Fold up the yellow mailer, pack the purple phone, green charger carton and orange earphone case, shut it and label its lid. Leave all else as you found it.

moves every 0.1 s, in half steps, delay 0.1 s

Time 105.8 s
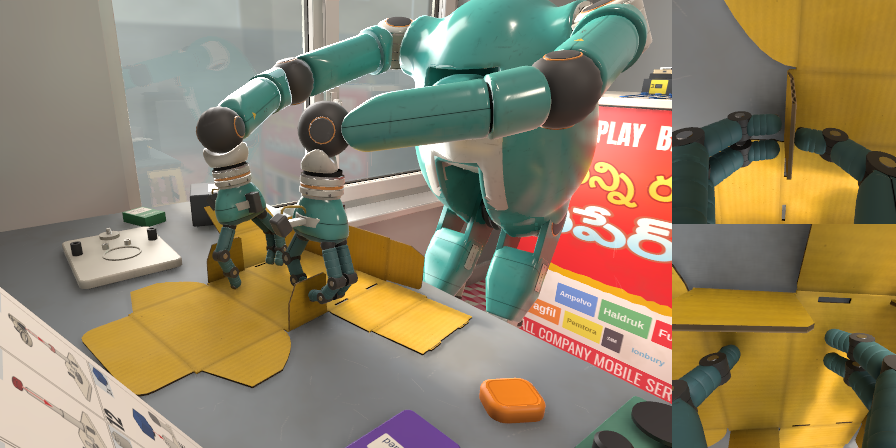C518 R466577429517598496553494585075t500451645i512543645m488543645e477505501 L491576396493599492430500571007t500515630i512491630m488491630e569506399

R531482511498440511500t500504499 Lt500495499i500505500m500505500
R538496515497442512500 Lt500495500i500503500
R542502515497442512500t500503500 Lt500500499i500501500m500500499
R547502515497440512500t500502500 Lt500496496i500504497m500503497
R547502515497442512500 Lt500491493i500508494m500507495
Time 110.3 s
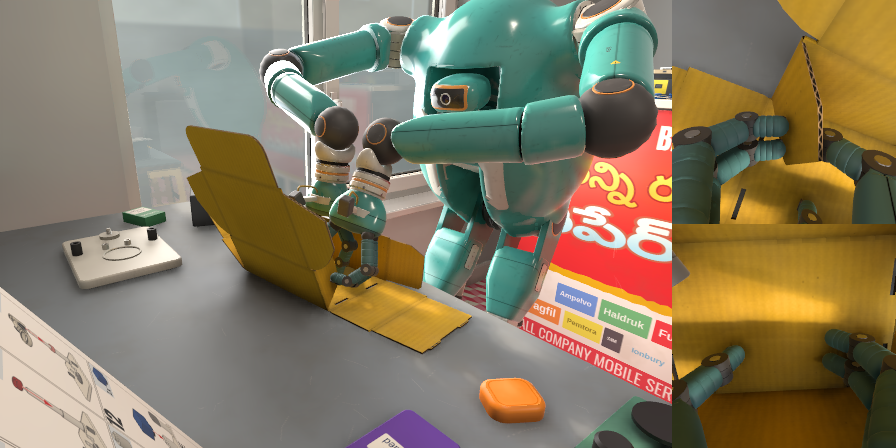C518 R493579438489599490429499571069t500455644i512542645m488542645e470501510 L498578410464588470414481547001t500512630i512495628m488494630e584515394

R469418521493486489500t500515489i500495496m500494496 L503522511503490511500t500485490i500508499m500512492
R462400526491484488500t500515495i500496501m500495501e461438567 L505526512500492512500
R453414537492484486500t500497502i500499496m500499496e465446577 L505526512500494507500
R441432546490482485500t500495499
R430448557490482485500t500497495 Lt500485489i500507500
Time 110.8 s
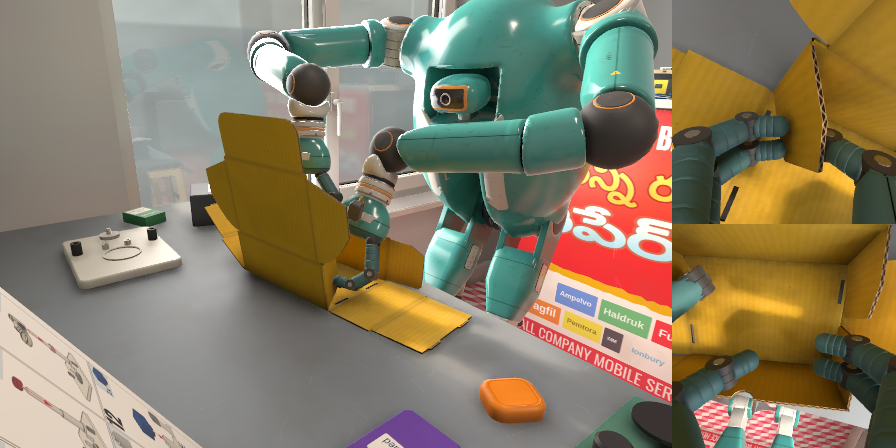C518 R483558446501598482420512559047t500467636i512531634m488531634e460488529 L499581412460585466412475540000t500512630i512495628m488495630e585519395

R423462564490484485500t500504497i500499500m500499500
R420472567490484485500t500510496i500493498m500493498
R419478564490482485500t500500499i500500499m500500499
R416492560490482485500t500497498
R413514558490482485500
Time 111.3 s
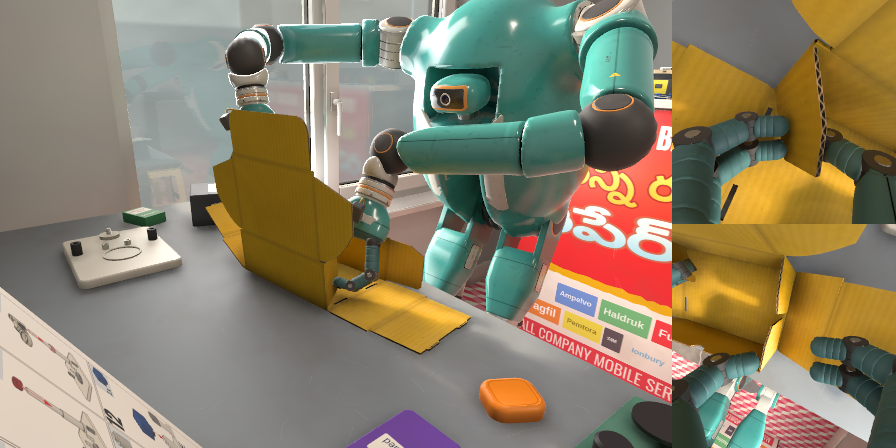C518 R462548463517595473414528544041t500470630i512529630m488529630e458486554 L499581412460585466412474540000t500512630i512495628m488495630e585519395

R411530554490482485500t500498500 Li500506501
R411538550489482487500
R411542550491482488500
R412542548491482488500
R432532537492486491500
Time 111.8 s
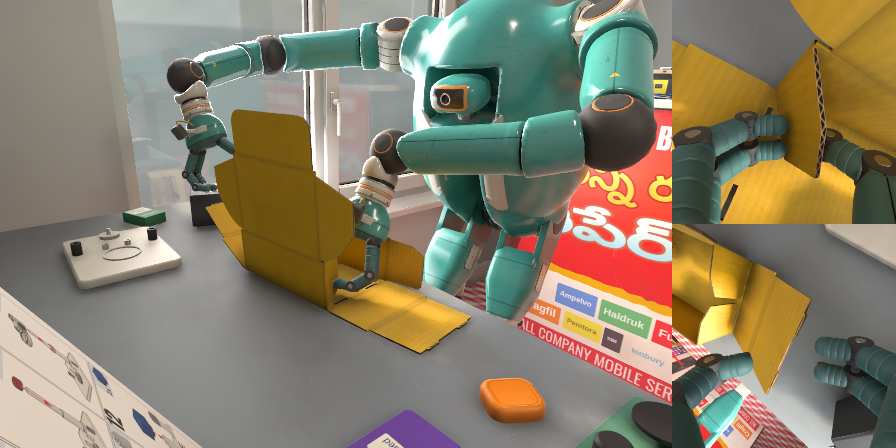C518 R437556478534588468413543526047t500467630i512531630m488531630e459495556 L499581412460585466412475540000t500512630i512495630m488495630e585519395

R468516516
hold
R500502500
hold
hold
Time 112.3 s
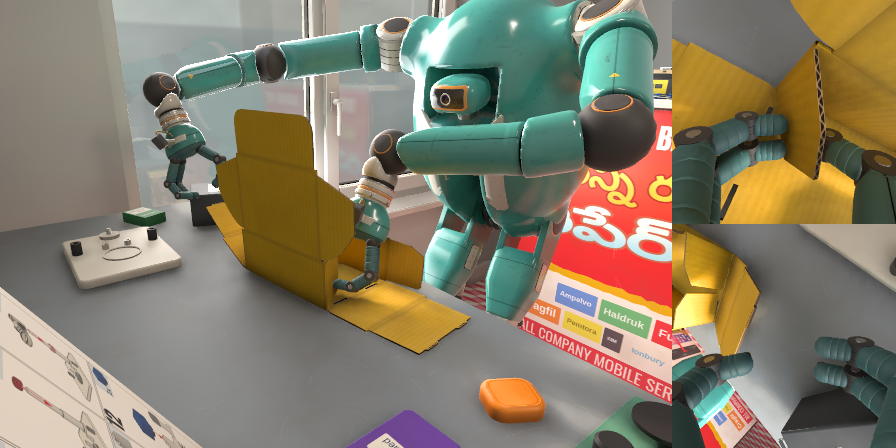C518 R431559481538586467413546520047t500467630i512531630m488531630e459496555 L499581412460585467412475540000t500512630i512495630m488495630e585519395

hold
L498506499
hold
Lt500485488i500507498
L498506499
hold
